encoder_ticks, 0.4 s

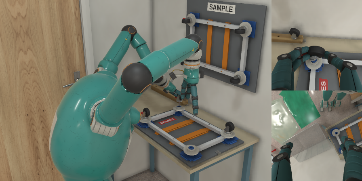R joints -4 140 51 101 139 -95 -46, 366 -243 1191, 0 0 -100, 0 100 0, 126, tips 0 -75 146, 12 74 147, -12 74 147. L joints -22 142 10 129 33 -48 -136, 490 415 941, 67 34 -66, 46 -89 1, 37, tips 0 27 144, 12 -28 146, -12 -26 146. Torso joints 445. Base. Camera 54 -1304 1691, 9 92 -38, 99 -11 -3
2004,3639,2625,3200,3627,967,1526,126,0,-75,146,12,74,147,-12,74,147,1800,3667,2156,3511,2426,1507,498,37,0,27,144,12,-28,146,-12,-26,146,445,0,0,2048

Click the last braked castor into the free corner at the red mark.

2005,3639,2625,3200,3627,966,1526,126,0,-75,146,12,74,147,-12,74,147,1780,3683,2193,3513,2469,1474,471,22,0,3,136,12,-5,138,-12,-5,139,444,0,0,2048
